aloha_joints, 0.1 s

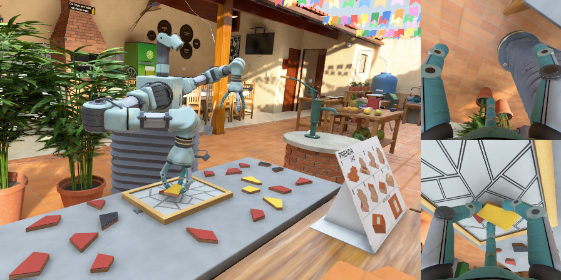R joints 108 109 -111 127 -134 117 -100, 204 -505 54, -11 1 -99, -18 -98 1, 41, tips 0 -26 146, 26 15 146, -26 15 146. L joints 116 58 -92 119 -112 125 -56, 391 279 253, 0 0 -100, 26 -97 0, 142, tips 0 82 147, 71 -41 147, -71 -41 147. Torso joints 308. Base. Camera 370 -1457 454, -6 97 -23, 100 8 6
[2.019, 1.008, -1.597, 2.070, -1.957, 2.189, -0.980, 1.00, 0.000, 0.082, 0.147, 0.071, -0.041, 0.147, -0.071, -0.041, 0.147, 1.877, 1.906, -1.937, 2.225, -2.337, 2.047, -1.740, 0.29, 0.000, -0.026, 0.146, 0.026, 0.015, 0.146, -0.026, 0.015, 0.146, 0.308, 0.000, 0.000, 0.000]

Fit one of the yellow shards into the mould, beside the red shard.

[2.019, 1.008, -1.597, 2.070, -1.957, 2.188, -0.980, 1.00, 0.000, 0.082, 0.147, 0.071, -0.041, 0.147, -0.071, -0.041, 0.147, 1.879, 1.901, -1.938, 2.230, -2.336, 2.048, -1.730, 0.18, 0.000, -0.025, 0.146, 0.018, 0.013, 0.144, -0.017, 0.013, 0.143, 0.308, 0.000, 0.000, 0.000]
